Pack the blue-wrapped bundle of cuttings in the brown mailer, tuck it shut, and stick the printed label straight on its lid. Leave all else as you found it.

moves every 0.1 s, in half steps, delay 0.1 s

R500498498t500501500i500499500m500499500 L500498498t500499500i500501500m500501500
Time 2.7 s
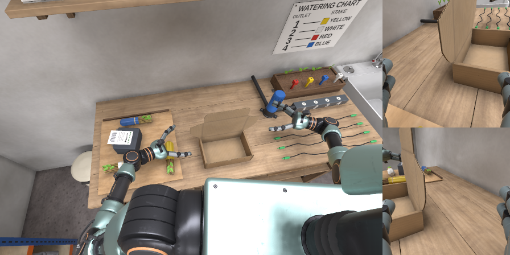C559 R605687379405507531530492595126t500425646i512574647m488574647e635648294 L491696350579529554553514416126t500575645i512426647m488426647e441651243

R501492492498502498500t500509500i500491500m500491500 L497500506500498502500t500491500i500509500m500509500
R504482484495506493500t500512500i500488500m500488500 L492502515498494502500t500488500i500512500m500512500
R505472474493508491500t500511500i500489500m500489500 L487502525496490504500t500489500i500511500m500511500
R505464468491510489500t500508499i500490499m500490499 L484504533495486506500t500491500i500511500m500511500
R506460466489512487500t500507500i500489500m500489500 L482504538495484506500t500493500i500511500m500511500
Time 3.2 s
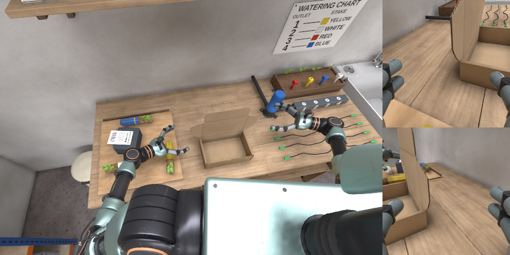C559 R605683376407514535534494594107t500437646i512561647m488561647e637654284 L489696354575532558557513419107t500563646i512438647m488438647e441652245

R506460466490514485500t500506500i500489500m500489500 L482506540495484506500t500494500i500511500m500511500
R506454460488516483500t500506500i500488500m500488500 L477504548495482506500t500494500i500511500m500511500
R507444452486518480500t500507500i500489500m500489500 L472502557493478505500t500494500i500510500m500510500
R507438449484518478500t500508500i500489500m500489500 L469500565493476507500t500493500i500504500m500504500
R508430443480520476500t500508500i500495500m500495500 L468496573493472505500t500492500i500504500m500504500
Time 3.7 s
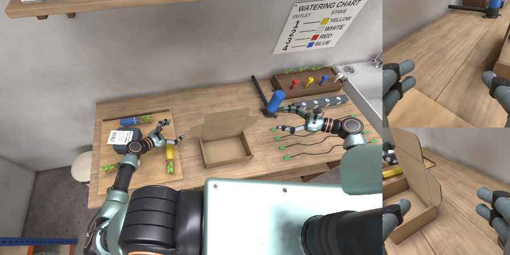C559 R608672365418534545547499588081t500447646i512545647m488545647e647656262 L482698368563539568569512429082t500553646i512454647m488454647e444655251

R509424437479524474500t500508500i500495500m500495500 L465490579492468503500i500500499m500500499
R507426436481524474500t500509500 L463484583492466503500i500507500m500507500
R506430442480522476500t500498500i500499500m500499500 L463478585494466503500t500500499i500501500m500501500
R503440452484518482500t500507499i500491499m500491499 L463474587492466499500t500497499i500501500m500501500
R502454464487514487500t500504500i500499500m500499500 L460468592490462497500t500493500i500505500m500505500
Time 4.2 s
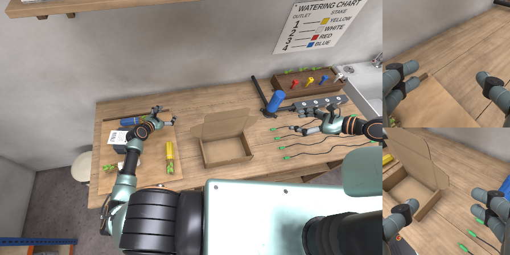C559 R611654350440561551565500576067t500455646i512539647m488539647e672635247 L472695391540545580587510451072t500547646i512458647m488458647e449658264

R500474478491508491500t500510499i500494499m500494499 L460464588486458497500t500499500i500499500m500499500
R501488488t500502500i500503500m500503500 L459458584484454496500t500499500
L456458576482450496500t500502500
R500498496 L451456565481446494500
L449456549479444494500
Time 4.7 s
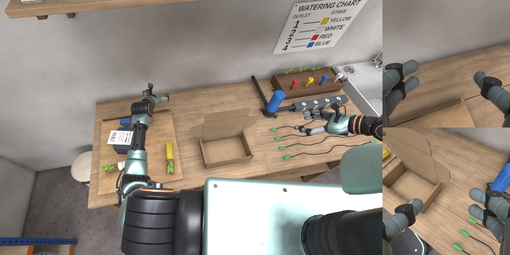C559 R611649346446567551569500572058t500462645i512537646m488537646e682617247 L460685415508556583599501489069t500544645i512457647m488457647e458657284

L446456533480442496500
L448454519482440498500
L449456503484442498500
L450454493488442499500
L452450483490440499500
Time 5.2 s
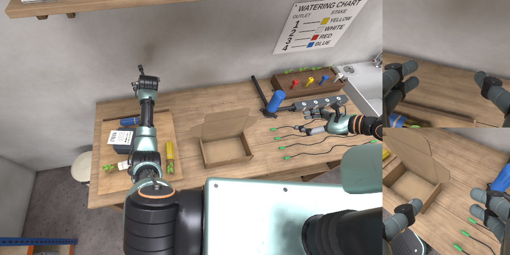C559 R611649347446567551569500573059t500461645i512538646m488538646e682617247 L445674421470568567591499541070t500544646i512457647m488457647e466650302

L454446475492438501500
L459446468494438503500
L466444460498440504500
L471442455500440504500
L475440449502440504500
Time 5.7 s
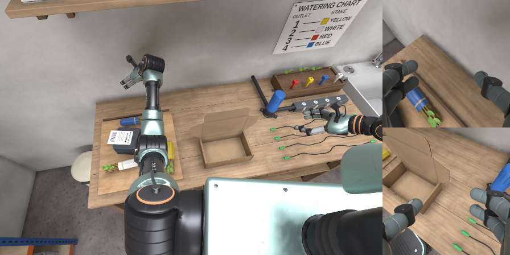C559 R611649347446567551569500573059t500461645i512538646m488538646e682617247 L434659413439570538555502584070t500544646i512457647m488457647e472642313

L482442446501442506500
L488442444501442506500
L494446447503448506500
L497456455503456506500
L498468466502468504500
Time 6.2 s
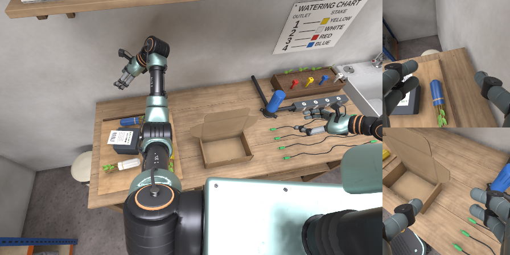C559 R611649346446567551569500573059t500461645i512538646m488538646e682617247 L430644399424565504506501600070t500544646i512457647m488457647e476634321

L498480480502482502500
L499492488
L499498494
hold
hold
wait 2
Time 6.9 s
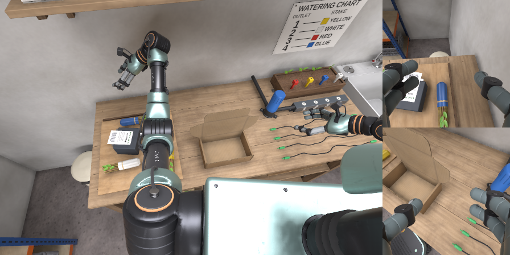C559 R611649346446567551569500573059t500461645i512538646m488538646e682617247 L430640395423564496495500600070t500544646i512457647m488457647e477631322

R501496494 L496498496
R499496492
hold
hold
hold
B500497501
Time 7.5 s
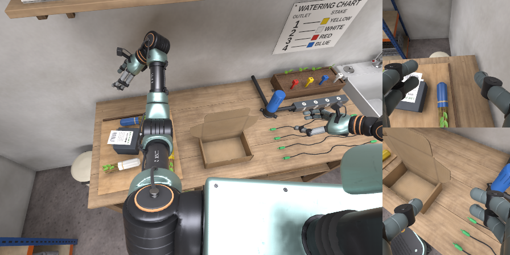C559 R611649346446567551569500573059t500461645i512538646m488538646e683615247 L429640395423564496495500600070t500544646i512457647m488457647e477631322

B501486504
B503471508
B505459511
B506455512
R514500498 B505460510
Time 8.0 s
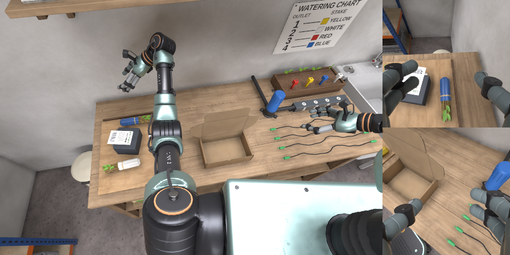C559 R620649348445567550567500574059t500461645i512538646m488538646e693615251 L437641392424565494492500600070t500544646i512457647m488457647e486631321

B503474507
hold
hold
hold
hold
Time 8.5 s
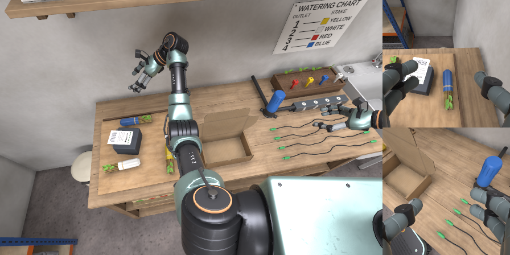C559 R628648350444567549565500576059t500461645i512538646m488538646e705615255 L444641391424564493490500600070t500544646i512457647m488457647e496631321

hold
hold
hold
hold
hold
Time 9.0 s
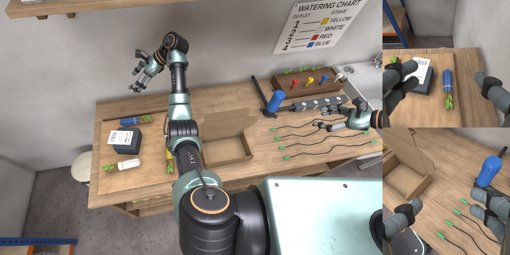C559 R630649350444567549566500575059t500461645i512538646m488538646e704615255 L446640391423564493491500600070t500544646i512457647m488457647e496631321

hold
R498482496 L484500500
R504470496 L473498505500502500500
R502462496 L465498506
R500458496 L461498506500502500500
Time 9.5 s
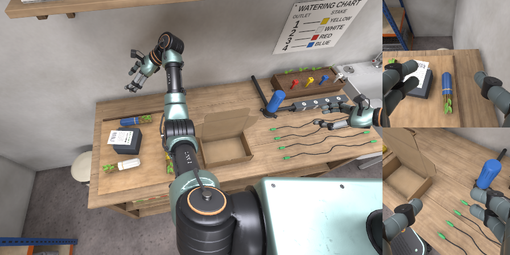C559 R629645350444567549566500575059t500461645i512538646m488538646e706609256 L441641392424564493491500600070t500544646i512457647m488457647e494630321

R498454496e516390516 L457500506
R496458498 L457500506500502498500
R496462498 L461500504
R498474496 L476498501500502500500
R502488496 L492498499
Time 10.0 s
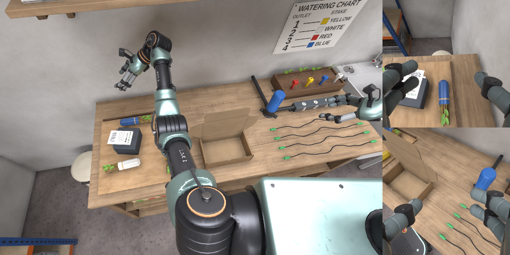C559 R628634351444567549566500575059t500461645i512538646m488538646e709591258 L431641394424565494492500600070t500544646i512457647m488457647e488626322

hold
hold
L498498498
hold
hold
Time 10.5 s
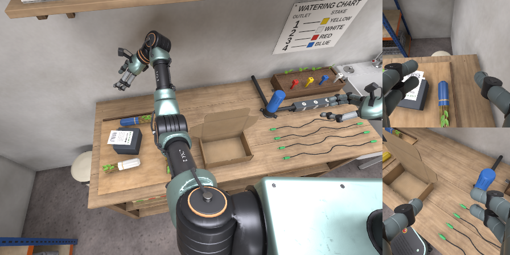C559 R628634351444567549566500575059t500461645i512538646m488538646e709591258 L430641394424565494493500600070t500544646i512457647m488457647e488626322

R501504494 L500504496
R501512494e500512500 L500512496e502514500
R501522494e500522500 L500522498e502526502
R500530496e500534500 L498532498e502534502
R500538496e500542500 L498538498e502538502
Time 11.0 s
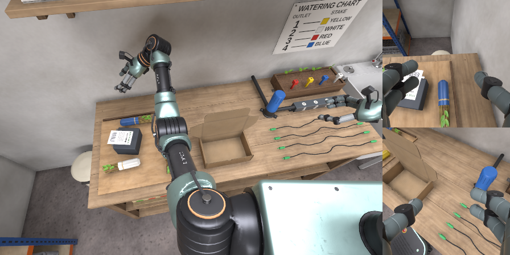C559 R628638351444567549566500575059t500461645i512538646m488538646e709593259 L430645394424565494493500600070t500544646i512457647m488457647e488629322

R500546496e500550500 L498546498e502544500
R501554494e500558498 L500554496e502548498
R503554494e500560498 L500556496e502548498
R502546496e500550500 L500546498e502542500
R500542496e500546500 L500544498e502542502
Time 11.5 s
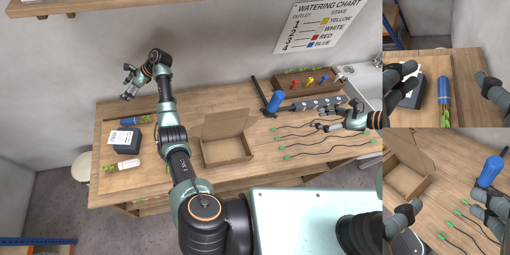C559 R628652351444567549566500575059t500461645i512538646m488538646e709607258 L430659394424564494493500600070t500544646i512457647m488457647e488641322

R501542494e500546500 L498544498e502542500
R501542494e500546500 L498542496e500542500
R500542496e500546500 L498542496e500542500
R500542496e500546500 L500542498e502542500
R500542496e500548500 L500542498e502542502
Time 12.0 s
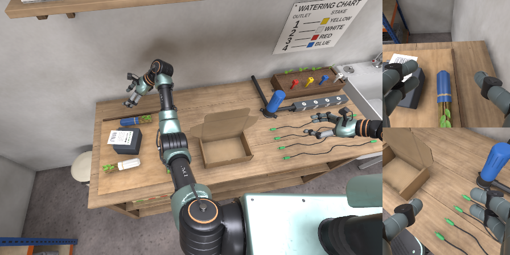C559 R628664351444567549566500575059t500461645i512538646m488538646e709619258 L430671394424565494493500600070t500544646i512457647m488457647e488654322

R500542496e500548500 L500542498e502542502
R500542496e500546500 L498542498e500544500
R500544496e500546500 L498544498e500542500
R501546494e500550500 L498546496e500544500
R501542494e500546500 L500542496e500544500
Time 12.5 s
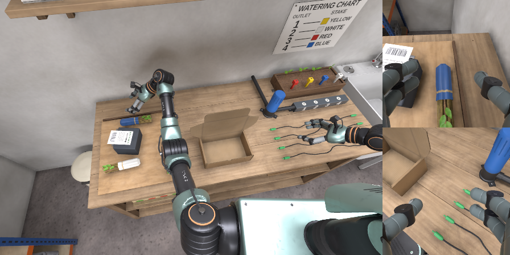C559 R628677351444567549566500575059t500461645i512538646m488538646e709632258 L430684394424565494493500600070t500544646i512457647m488457647e488666322

R500542496e500546500 L500544498e502544500
R500542496e500546500 L500544498e502542500
R500542496e500546500 L498542498e500542500
R500540496e500544500 L498540498e500540502
R500538496e500540500 L498538498e500542502
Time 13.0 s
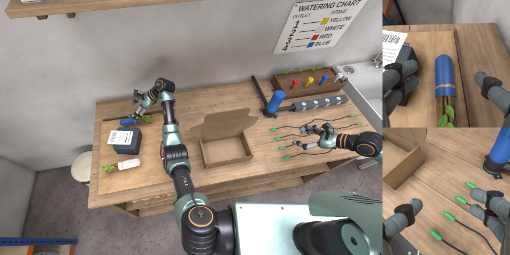C559 R628689351444567549566500575059t500461645i512538646m488538646e709644258 L430696394424565494493500600070t500544646i512457647m488457647e488678322

R500532496e500534502 L500532498e502540502
R500520496e500524500 L500520498e502526502
R500510496e498514498 L500510498
Re498506498
hold
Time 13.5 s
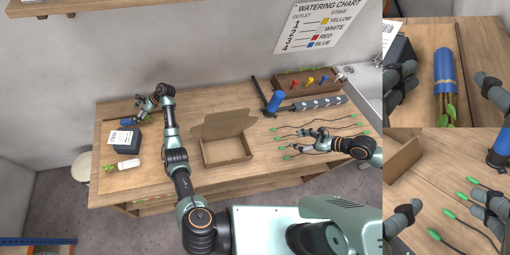C559 R628695351444567549566500575059t500461645i512538646m488538646e709652259 L430702394424565494493500600070t500544646i512457647m488457647e488687322

hold
hold
L496510498t500495500i500505500m500505500
L492522497502502500500
L488538497t500495500i500505500m500505500
L486550497500502500500t500495500i500505500m500505500
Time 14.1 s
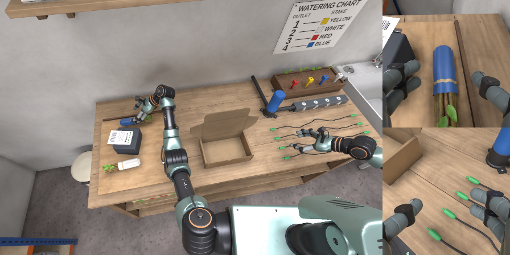C559 R628695351444567549566500575059t500461645i512538646m488538646e709652259 L429706394424564495494500600063t500541646i512461647m488461647e488688322

L488554497500502500500t500495500i500505500m500505500
L492550497t500495500i500505500m500505500
L496544496t500495500i500505500m500505500
L498534498t500495500i500505500m500505500
L500524498500502500500t500495500i500505500m500505500
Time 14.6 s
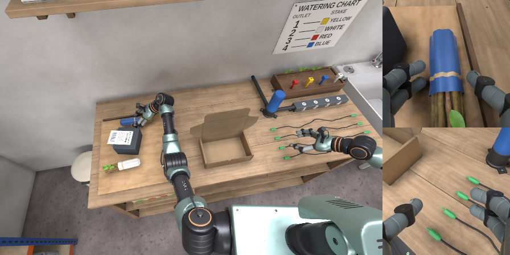C559 R628695351444567549566500575059t500461645i512538646m488538646e709652259 L427719394424564496494500600050t500534646i512467647m488467647e487692319

L500512498t500495500i500505500m500505500
Lt500495500i500505500m500505500
L500508498t500500499i500505500m500505500
Lt500501500i500501500m500505500
hold
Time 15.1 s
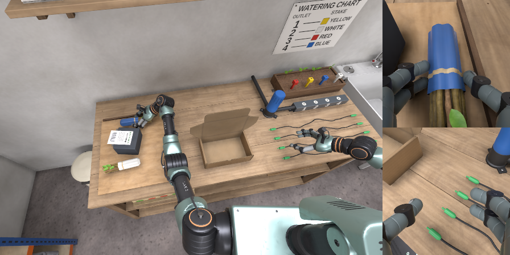C559 R628695350444567549566500575059t500461645i512538646m488538646e709652259 L427720394423564496495500600042t500530646i512472647m488470647e487693319

Lm500505500
Lm500506500
hold
R498498498
Lt500497499i500503499m500503499
Lt500490498i500507498m500508498
Lt500485496i500512497m500512497
Lt500485496i500513497m500514497
Lt500486496i500515497
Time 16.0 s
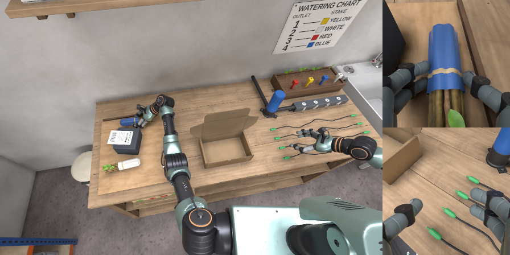C559 R628695350444567549566500575059t500461645i512538646m488538646e709652259 L427721394423564496495500600038t500528645i512473646m488473646e487693319

Lt500486496i500515496
hold
Lm500509498
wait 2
R498492498e500494500 L500498500e500490500
R498480498e500482500 L500486500e500478500
R500466498e500468500 L498468498e500466500
R501454494e500460500 L498452496t500490497i500511497m500505499e500458500
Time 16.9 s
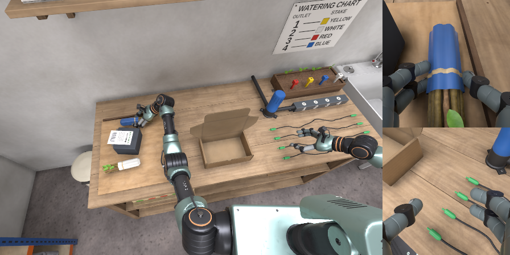C559 R628693351444567549566500575059t500461645i512538646m488538646e709650259 L428720394424564496495500600036t500527645i512473647m488475646e487691319

R503444492e500452500 L500440496e500452502
R503446494e500452500 L500444496t500489497i500513497m500506499e502452504
R502452496e500456500 L498452498t500488497m500507499e502452504
R500460496e500462500 L498460498t500487496i500514496m500508498e502456502
R500460496e500462500 L500456498t500486496e502456502
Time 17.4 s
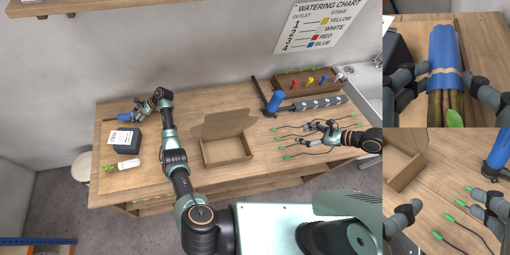C559 R628680351444567549566500576059t500461645i512538646m488538646e709637259 L427707394424564496495500600036t500527645i512473647m488475646e487679319

R501458494e500460500 L500456498i500515496m500509498e502456502
R501458494e500462500 L500458496e502458502
R503458494e500462500 L500458496e502458502
R503458494e500460500 L500458498e502456502
R502458496e500460500 L500456498e502454504
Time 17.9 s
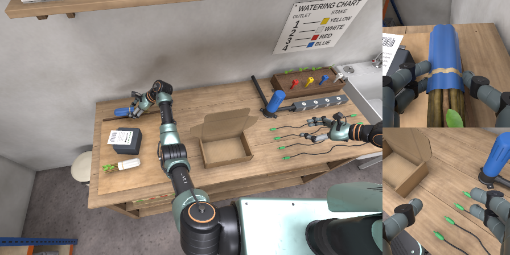C559 R628669351444567549566500576059t500461645i512538646m488538646e709626259 L427696394424564496495500600036t500527645i512474647m488476646e487668318

R501458494e500462500 L500456498e502456502
R501464494e500466500 L500464496e502458502
R501476494e500474500 L500476496e502464502
Re500490498
R502496496 L500496498
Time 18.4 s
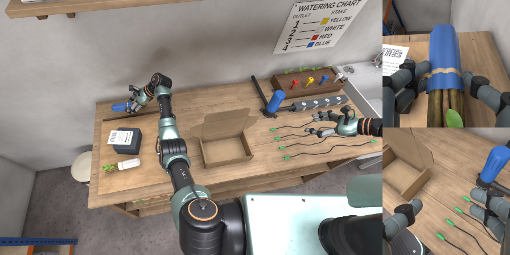C559 R628660351444567549566500576059t500461645i512538646m488538646e709616259 L427686394424564496495500600036t500527645i512474647m488476646e487658318

hold
hold
hold
B500499502
B496499512
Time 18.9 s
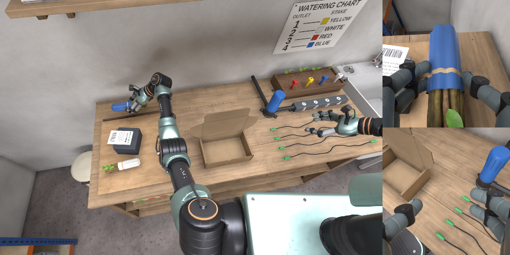C559 R628660351444567549566500576059t500461645i512538646m488538646e709616259 L427686394424564496495500600036t500527645i512474647m488476646e487657318

B491498530
B485496546
B483495554
B483495553
B486496545
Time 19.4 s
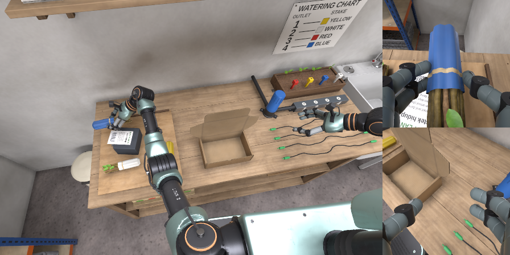C559 R612660352437567540554500584059t500461645i512538646m488538646e707616270 L408686366425564485481500598036t500527645i512474647m488476646e479658302

B492498528
hold
hold
hold
hold
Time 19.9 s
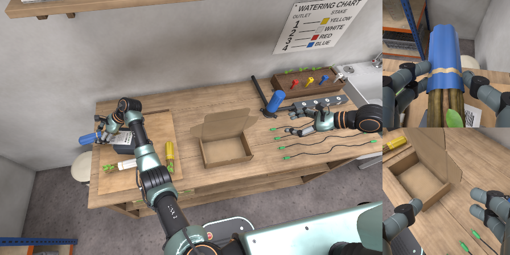C559 R606660352435567536548500588059t500461645i512538646m488538646e704616278 L400686352426564480474500597036t500527645i512474647m488476647e475657290

hold
hold
R503498494
hold
hold
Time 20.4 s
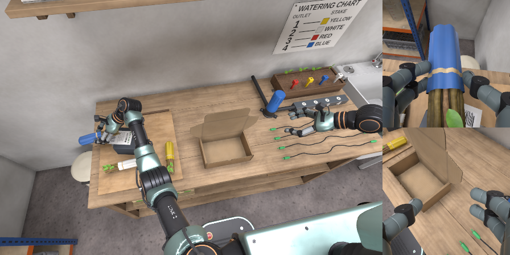C559 R606660351435567536548500588059t500461645i512538646m488538646e704616278 L400686352426564480474500597036t500527645i512474647m488476647e475657290

hold
L513498491500508500500
L526498487500516500500
L540502480500526500500
L553500477500534500500
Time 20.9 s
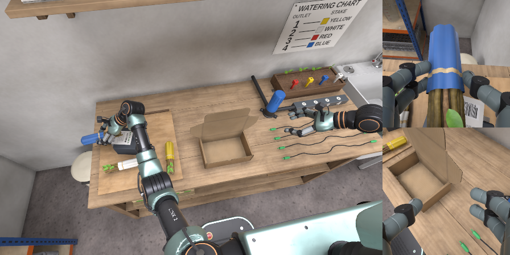C559 R606660352435567536548500588059t500461645i512538646m488538646e704617278 L404686351425564486482500598036t500527645i512474647m488476647e475662286

L563502473500542500500
L571502471500548500500
L578504470500552500500
L586504467500556500500
L588502467500558500500
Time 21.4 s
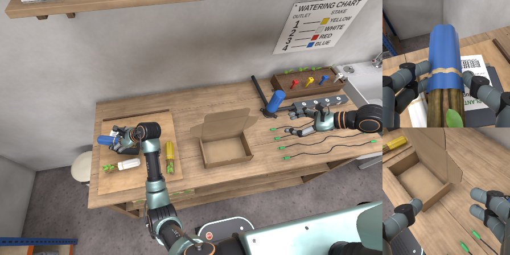C559 R606660351435567536548500588059t500461645i512538646m488538646e704617278 L423687345426564520526500597036t500527645i512474647m488476647e479681264

L590502469500558500500
L592504472500560500500
L591504474500560498500
L591504475500562498500
L591504477500562498500
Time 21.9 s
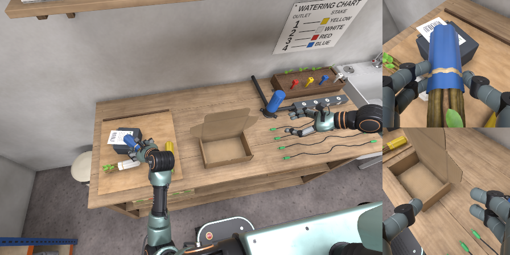C559 R606660351435567536548500588059t500461645i512538646m488538646e704617278 L448688338447564556572500569036t500527645i512474647m488476647e478688237

L591506479500562498500
L592506482500562498500
L590506485500560500500
L592508490500560500500
L593508494500562498500
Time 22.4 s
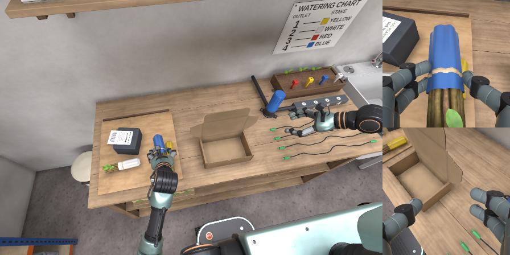C559 R606660351435567536548500588059t500461645i512538646m488538646e704617278 L474690334485564575598501519036t500527645i512474647m488476647e470682218

L593508498500562498500
L593510500500562498500
L590512506500560498500
L589512512500560500500
L591512516500560500500
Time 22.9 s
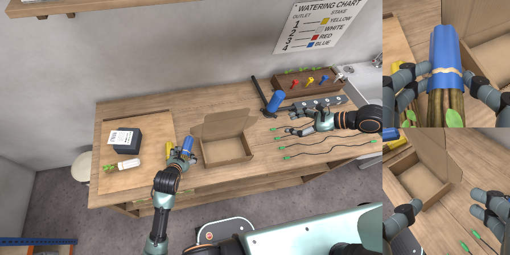C559 R606660351435567536548500588059t500461645i512538646m488538646e704618278 L500694334527564572593500464036t500527645i512474647m488476647e475685217

L590512520500560498500
L592514526498560498500
Re500492500 L593516532500562500500
L593516536500562500500
L588518540500560500500
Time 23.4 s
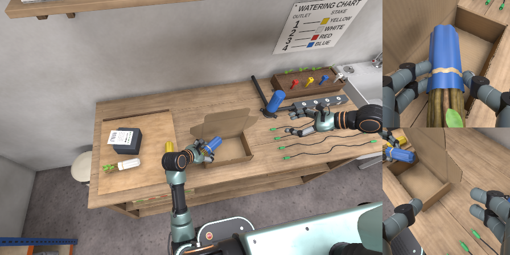C559 R606660351435567536548500588059t500461645i512538646m488538646e704617278 L526698341561564546560500420036t500527645i512474647m488476647e499693239

L582518541500556500500
L571514536500548500500
L550510525500534500500
L529506515500520500500
L512500505
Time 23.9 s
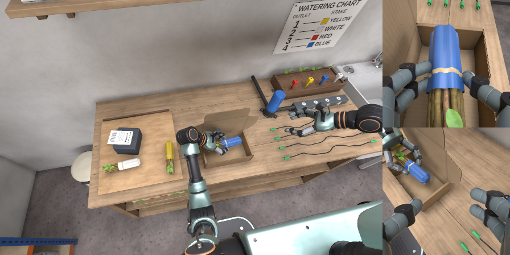C559 R606660352435567536548500588059t500461645i512538646m488538646e704616278 L545703350575564516521500402036t500527645i512474647m488476647e515688264

L502496500502502500500
hold
hold
hold
L496508498
L496518496
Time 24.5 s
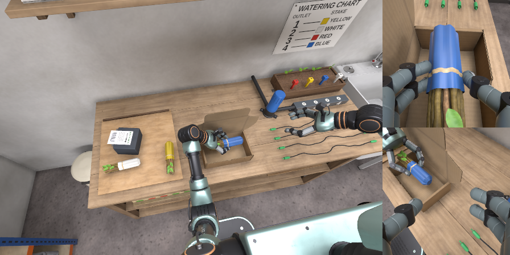C559 R606660351435567536548500588059t500461645i512538646m488538646e704617278 L546703350575564515519500402036t500527645i512474647m488476647e516687266

L495536493
L495548493500500500500
L496556496
L498558498
L498548498
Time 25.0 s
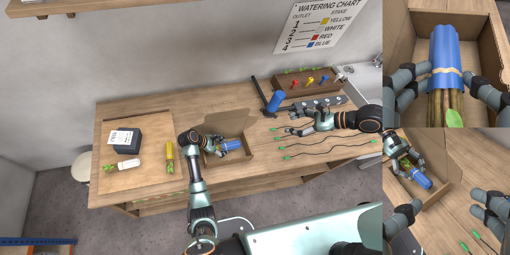C559 R606660351435567536548500588059t500461645i512538646m488538646e704617278 L546714349575564514519500402036t500527645i512474647m488476647e515688264

L498534498
L498520498
L498510498
hold
hold
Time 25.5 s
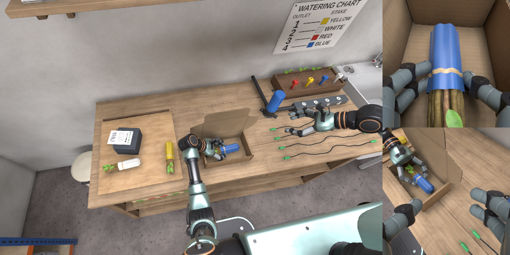C559 R606660351435567536548500588059t500461645i512538646m488538646e704617278 L546722350576564515519500402036t500527645i512474647m488476647e514689263

hold
L498498500500500500500
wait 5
L498498498
hold
hold
